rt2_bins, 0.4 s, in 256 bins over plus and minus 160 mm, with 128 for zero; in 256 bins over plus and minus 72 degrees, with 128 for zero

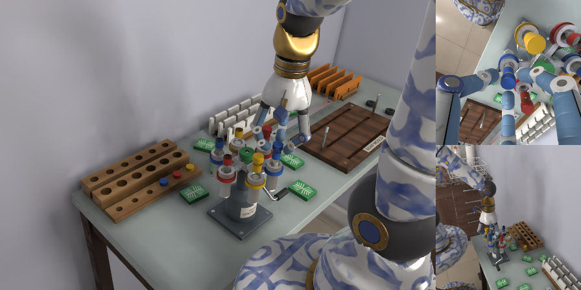R 323 -129 222, 0 0 -100, 100 -2 0, 29, tips 0 -22 146, 19 11 146, -20 11 146. Base. Camera -12 408 653, 55 -60 -58, -71 -70 5

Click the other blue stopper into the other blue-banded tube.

0 130 129 143 128 128 128 201 128 128 128 128 128 128 129 128 128 128 128 128
